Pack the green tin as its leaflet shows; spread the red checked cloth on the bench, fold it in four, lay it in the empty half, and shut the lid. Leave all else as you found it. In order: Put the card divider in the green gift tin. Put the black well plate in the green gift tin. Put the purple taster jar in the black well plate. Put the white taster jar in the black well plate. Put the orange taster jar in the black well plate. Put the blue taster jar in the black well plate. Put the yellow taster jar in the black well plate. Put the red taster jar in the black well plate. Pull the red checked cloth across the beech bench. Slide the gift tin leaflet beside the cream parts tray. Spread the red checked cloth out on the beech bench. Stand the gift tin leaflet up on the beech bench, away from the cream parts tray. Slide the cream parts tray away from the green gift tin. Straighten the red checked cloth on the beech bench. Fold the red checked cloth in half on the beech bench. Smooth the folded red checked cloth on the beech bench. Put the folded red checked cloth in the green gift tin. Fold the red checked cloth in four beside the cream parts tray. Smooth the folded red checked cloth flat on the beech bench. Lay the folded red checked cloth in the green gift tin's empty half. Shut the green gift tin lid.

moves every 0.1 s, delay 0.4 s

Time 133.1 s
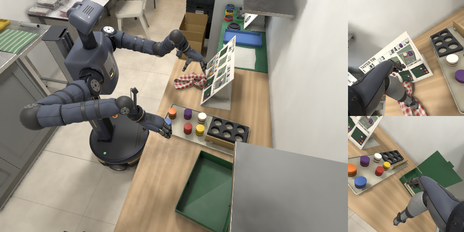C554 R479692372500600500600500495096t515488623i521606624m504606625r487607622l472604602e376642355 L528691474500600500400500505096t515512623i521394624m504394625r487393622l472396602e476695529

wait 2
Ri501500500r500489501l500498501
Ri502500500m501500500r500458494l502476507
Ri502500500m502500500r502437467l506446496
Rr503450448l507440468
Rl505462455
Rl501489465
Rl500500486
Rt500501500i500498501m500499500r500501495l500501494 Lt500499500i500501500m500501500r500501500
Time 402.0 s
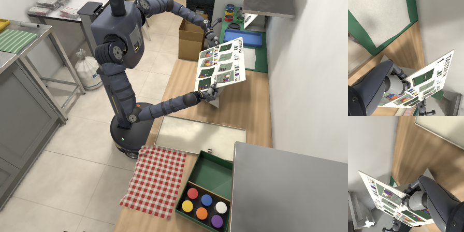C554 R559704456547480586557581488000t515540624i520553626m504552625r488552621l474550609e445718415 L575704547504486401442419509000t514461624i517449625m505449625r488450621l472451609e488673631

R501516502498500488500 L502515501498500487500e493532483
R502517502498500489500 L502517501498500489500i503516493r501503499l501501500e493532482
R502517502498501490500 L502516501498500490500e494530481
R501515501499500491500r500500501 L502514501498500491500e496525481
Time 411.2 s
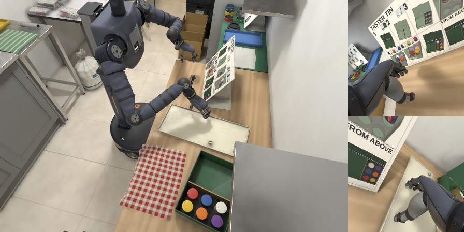C554 R536736435499600500591501458089t516494624i521598626m504598625r488599621l472599605e448708403 L523717529500600500401500489060t515491625i521416626m504416625r488415622l473413609e503693603

hold
hold
R500500500 Li500499500m500499500
Lt500505501i501494501m500496501r500506499l500501500
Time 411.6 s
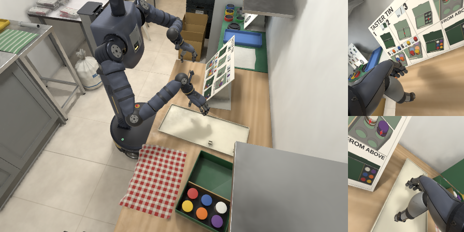C554 R534727434499600500591501458088t515495624i521598626m504598626r488599621l472599605e449706401 L523717529500600500401500489060t515491625i521416626m504416625r488415622l473413609e503693603

Lt500512501i501489501m501489501r500527489l502518499
Lt500518499i502483499m502483500r502543465l506542485
Lt500515498i502485498m502483499r502534451l506545462
Lr502515459l502525456
Lt500504499m500495499l501506471
Ll501499489
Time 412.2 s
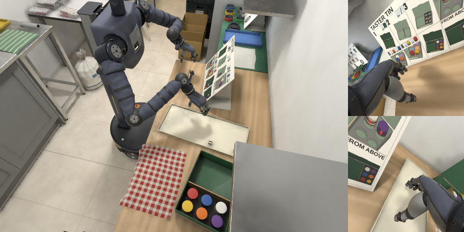C554 R534727433499600500591501458088t515495624i521598626m504598626r488599621l472599605e449706401 L523717529500600500401500489078t515500626i522406627m505408627r488435615l475426609e503693603

Lm500499500r500500498l501500498
Ll501500498
Rt500499500i501502500m500501500r500498500
Rt500497500i502504500m501503500r500478498l501490503 Ll501500498
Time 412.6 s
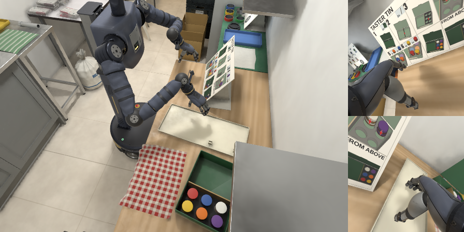C554 R534727433499600500591501458088t515495624i521598626m504598626r488599621l472599605e449706401 L523717529500600500401500489096t515512623i523396625m506394625r490460567l478462564e503693603

Rt500494499i502506499m502506500r501451480l504462501 Ll500500498
Rt500494499i502505499m502507500r502447455l507443479
Rr502469451l505455456
Rr501491467l503480458 Ll500499499
Rl500499476
Rl500501494
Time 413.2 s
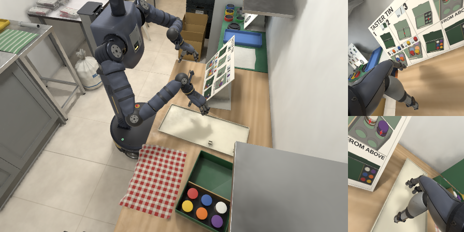C554 R534727433499600500591501458095t515492624i522603625m505601626r488572617l474583609e449706401 L523717529500600500401500489096t515512623i523396625m506393625r490460566l479462561e503693603

Rl501500498
Rl501500498 B497500495
B489500485
B480500472
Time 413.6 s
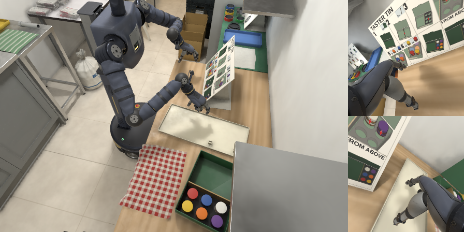C554 R534727433499600500591501458096t515488623i523604625m506606626r490540567l479538563e449706401 L523717529500600500401500489096t515512623i523396625m506393625r490460566l479461560e503693603

Rl500501499 B471501460
R496498499 L497498499 B463502448
B456502439
B450503433
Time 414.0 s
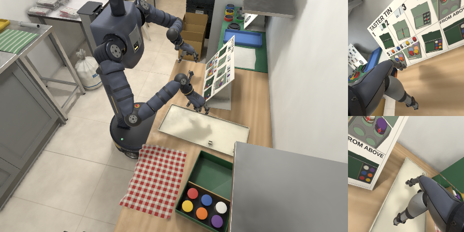C554 R532728432499600500590501456096t515488623i523604625m506606626r490540567l479538561e445706400 L522718528500600500400500490096t515512623i523396625m506393625r490460566l479461560e503693602

R499499501 B446504427
B444504423
R499499500 L499500500 B443504424
B443504424
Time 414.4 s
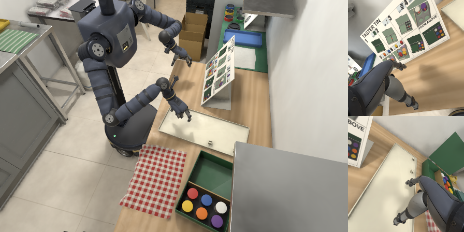C554 R504728420499600500583501444096t515488623i523604625m506606626r490540567l479539560e414706402 L509717517500600500400500505096t515512623i523396625m506393625r490460566l479461560e501693593

B445504425
B448504430
B453503438
B460502447
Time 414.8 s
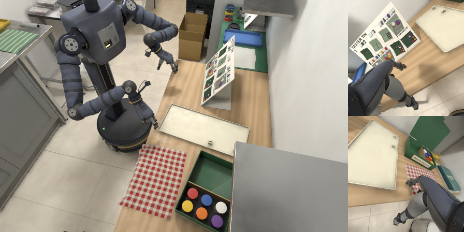C554 R458727411500600501568501427096t515488623i523604625m506606626r490540567l479539560e367706413 L484717504500600500404500527096t515512623i523396625m506393625r490460566l479461560e494694580

B468502457
R503501500 L502501500 B476501467
Re500497498 B484501480
L502500500 B494501491
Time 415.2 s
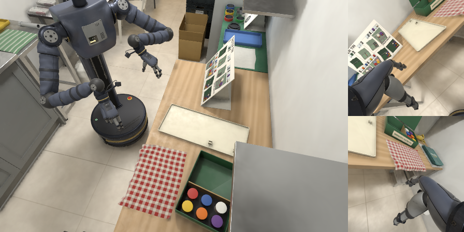C554 R414727412500600501551501414096t515488623i523604625m506606626r490540567l479539560e325706433 L460717497500600500412500547096t515512623i523396625m506393625r490460566l479461560e486694569

R502500499 B504501494
B513500490
B523500480
B532500472
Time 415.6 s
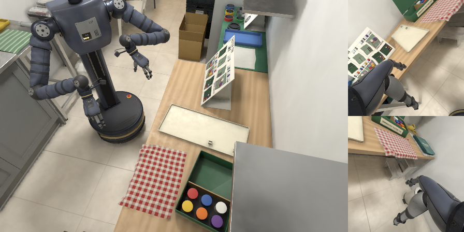C554 R394727416500600500542501409096t515488623i523604625m506606626r490540567l479539560e307705445 L447717496500600500417500555096t515512623i523396625m506393625r490460566l479461560e481694565

R499502498501500500500 B540499465
B547498457
B554498453
B560497451
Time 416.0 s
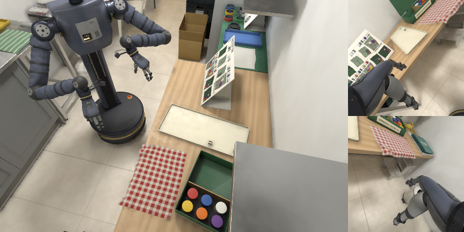C554 R393727411500600500540500408096t515488623i523604625m506606626r490540567l479539560e308705443 L449717490500600500418500558096t515512623i523396625m506393625r490460566l479461560e484693558

B565497447
B568496444
R499500499 B570496443
L499500499 B571496443
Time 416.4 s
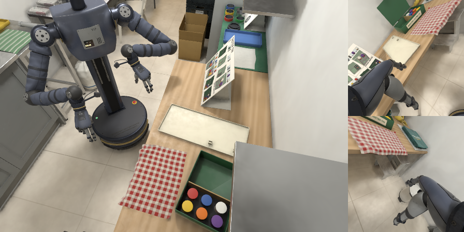C554 R388727392500600501529501404096t515488623i523604625m506606626r490540567l479539560e306705433 L452717464500600500425500566096t515512623i523396625m506393625r490460566l479461560e494693527

B571496444
L499500500 B569496445
B566496448
B562497452
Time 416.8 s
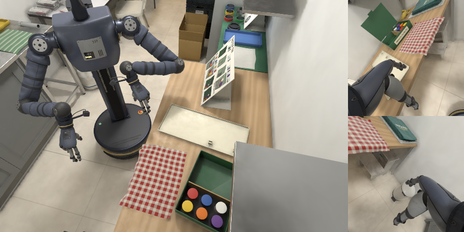C554 R377727364500600501513501401096t515488623i523604625m506606626r490540567l479539560e302705418 L452717425500600500437500578096t515512623i523396625m506393625r490460566l479461560e504693481

B556497457
B550498461
B542498467
R501499502 B534499474
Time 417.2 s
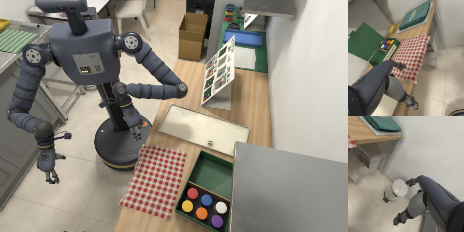C554 R361728338500600501497501400096t515488623i523604625m506606626r490540567l479539560e296705404 L445717385500600500451500587096t515512623i523396625m506393625r490460566l479461560e505693432

R501499502 B526499481
L501499503 B517499488
R501499501
L501499502 B501499504
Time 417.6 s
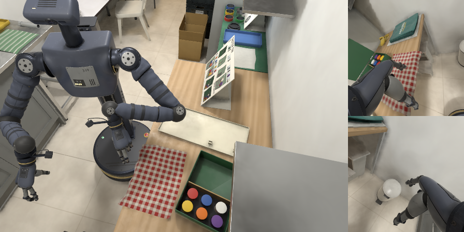C554 R346728320500600501484501401096t515488623i523604625m506606626r490540567l479539560e291705393 L436717357500600500462500592096t515512623i523396625m506393625r490460566l479461560e501693397

B500499515
B500499528
L501501499 B500499540
R502500499 B500499550
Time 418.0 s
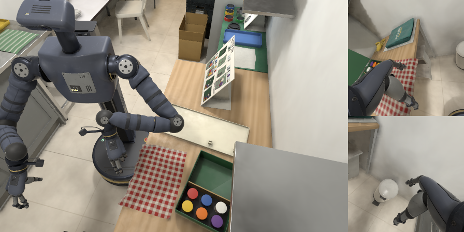C554 R342728314500600502481502402096t515488623i523604625m506606626r490540567l479539560e289705389 L432718347500600500465500594096t515512623i523396625m506393625r490460566l479461560e499693385

L502500501 B500499559
B500499567
R501500500 B500499573
B500499577
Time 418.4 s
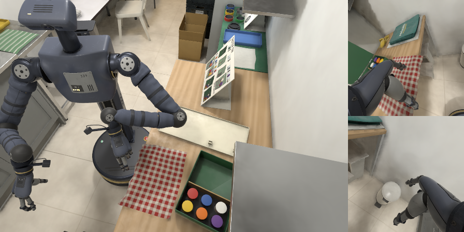C554 R352728311500600501488501401096t515488623i523604625m506606626r490540567l479539560e294705382 L439717351500600500458500591096t515512623i523396625m506393625r490460566l479461560e504693393

R501500500 B500499579
L500499501 B500499578
B500499575
B501499571
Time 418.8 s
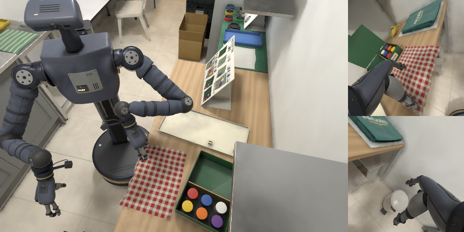C554 R379727306500600501507501400096t515488623i523604625m506606626r490540567l479539560e308705364 L458717363500600500442500581096t515512623i523396625m506393625r490460566l479461560e513693416

B501499565
B501499558
R499500500 B500499548
L499500500 B501499537
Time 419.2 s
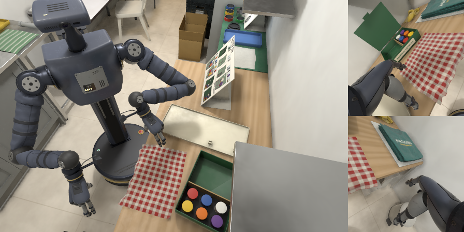C554 R412727308500600501530501405096t515488623i523604625m506606626r490540567l479539560e330705348 L475717381500600500425500566096t515512623i523396625m506393625r490460566l479461560e517693446

R498500500 B501499525
L499500498 B501499513
R498500499
hold
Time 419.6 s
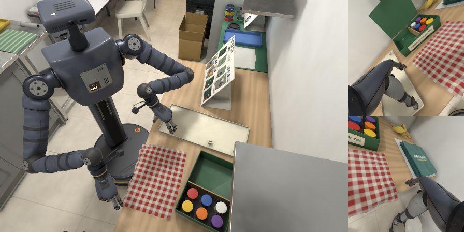C554 R437728314499600501546501411096t515488623i523604625m506606626r490540567l479539560e348705339 L486717397500600500414500551096t515512623i523396625m506393625r490460566l479461560e515693468

hold
hold
B500500500
hold
